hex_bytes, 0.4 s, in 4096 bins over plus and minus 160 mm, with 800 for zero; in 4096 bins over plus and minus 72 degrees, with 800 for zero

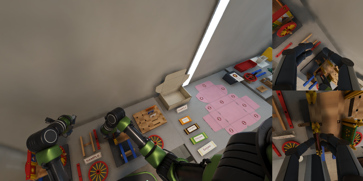R -145 807 273, 9 100 3, 91 -10 40, 12, tips 0 -15 145, 12 14 147, -12 14 146. L -364 672 277, -19 94 30, 34 -22 91, 26, tips 0 22 145, 12 -20 146, -12 -21 146. Base. Head -10 51. Camera 1793, 0 78 62, 100 0 0

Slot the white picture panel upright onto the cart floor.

81E8A46868007F6856E63800800800800800800800800800800800800800800800CC8800800800800800800800800800800800800800800
